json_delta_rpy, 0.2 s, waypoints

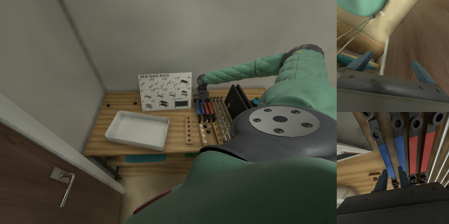R 524 -694 881, -21 15 -97, -58 -81 0, 29. L 155 298 697, 49 -6 -87, 21 98 5, 110. Base. Head -38 50. Camera 114 -52 1652, 51 -40 -77, -62 -79 0

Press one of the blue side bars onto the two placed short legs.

{"right": {"position": {"x": 0.5, "y": 0.2, "z": -0.5}}, "left": {"position": {"x": 0.1, "y": 0.6, "z": -0.2}, "rotation": {"roll": -0.1, "pitch": 0.0, "yaw": 0.0}}, "head": {"pan": 0.1, "tilt": 0.0}}
